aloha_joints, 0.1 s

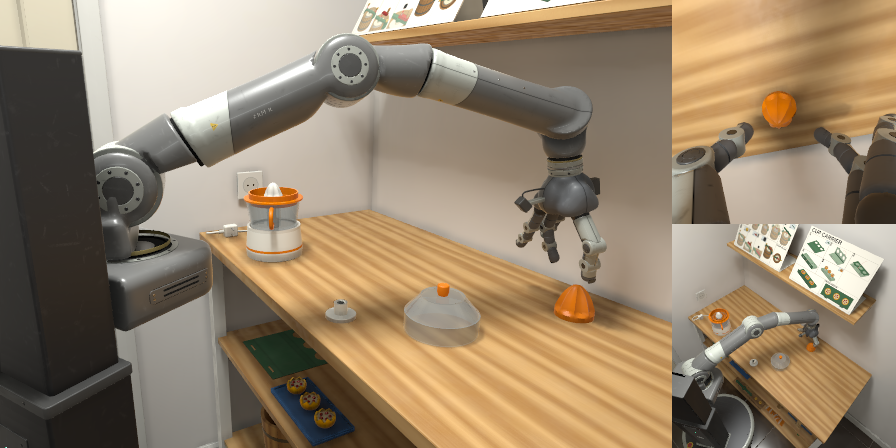R joints 44 59 -12 48 -9 74 -116, 585 -594 110, 13 -14 -98, 75 67 0, 81, tips 0 -53 176, 30 121 160, 0 51 178, -30 125 157. Torso joints 760. Camera -436 -673 434, 83 49 -26, 51 -86 1
[0.760, 1.027, -0.212, 0.838, -0.156, 1.294, -2.020, 0.53, 0.000, -0.053, 0.176, 0.030, 0.121, 0.160, 0.000, 0.051, 0.178, -0.030, 0.125, 0.157, 0.760]

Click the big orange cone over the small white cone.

[0.777, 1.067, -0.211, 0.787, -0.149, 1.285, -2.009, 0.54, 0.000, -0.054, 0.176, 0.030, 0.124, 0.157, 0.000, 0.051, 0.178, -0.030, 0.125, 0.157, 0.760]
